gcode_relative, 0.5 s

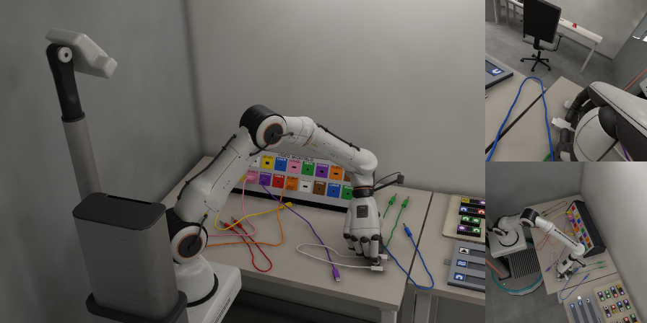R 419 -458 -1, 1 -23 -97, -100 -8 1, 4, tips 25 48 153, 26 86 154, 9 61 93, -14 58 83, -30 58 75. Base. Camera -1021 -692 1178, 79 36 -50, 38 -92 -7

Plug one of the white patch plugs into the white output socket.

G91 G1 X0.7 Y-0.2 Z-0.4 A0.0 B0.0 C0.0 S4.9
M100 (thumb) -0.4 -2.3 1.2
M100 (index) -0.2 1.6 1.1
M100 (middle) 0.0 1.1 4.5
M100 (ring) -0.1 0.7 2.8
M100 (little) 0.4 -0.3 2.1
